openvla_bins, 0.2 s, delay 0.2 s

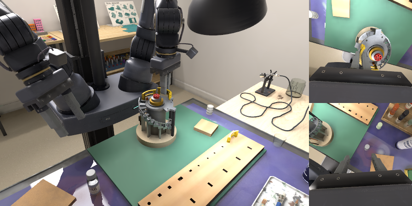R -203 48 487, 41 83 37, -26 49 -83, 61. L 37 -46 697, -1 86 50, -59 40 -70, 6. Base. Camera 488, 0 -86 -51

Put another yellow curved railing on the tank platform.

128 128 128 128 128 128 142 128 131 130 128 128 128 16 128 128 128
